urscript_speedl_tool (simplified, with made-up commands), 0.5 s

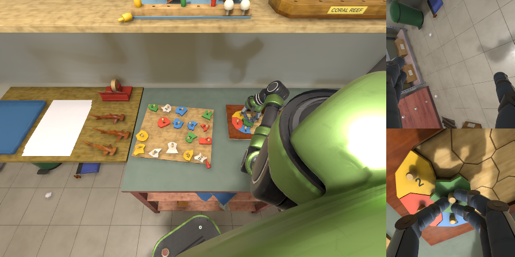R 309 765 581, 2 100 -2, 91 -3 -41, 3, tips 0 -10 146, 12 13 146, -12 7 146. L -530 816 -217, -43 80 43, 68 60 -42, 126, tips 0 75 145, 12 -74 147, -12 -74 147. Base. Head -32 56. Camera 819, 0 83 56, 100 0 0

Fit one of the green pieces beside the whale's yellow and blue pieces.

right: speedl(in_tool([-0.001, -0.001, 0.022, 0.00, 0.00, 0.00]), a=5)
right: rq_move(254)
right: set_thumb([0.000, 0.000, 0.000])
right: set_index([0.000, 0.000, 0.000])
right: set_middle([0.000, 0.000, 0.000])
left: speedl(in_tool([0.000, 0.000, 0.000, 0.00, 0.00, 0.00]), a=5)
left: rq_move(0)
left: set_thumb([0.000, 0.000, 0.000])
left: set_index([0.000, 0.000, 0.000])
left: set_middle([0.000, 0.000, 0.000])
set_base([0.000, 0.000, 0.000])
set_head([0.00, 0.00])
